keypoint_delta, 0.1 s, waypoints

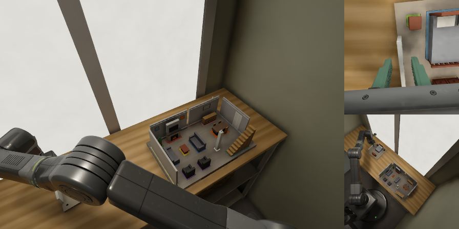R -468 665 335, 0 100 -1, 82 0 57, 33. Base. Camera 731, -1 70 71, 100 2 0

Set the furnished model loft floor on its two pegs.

R499534500500500500500500500 B500500500
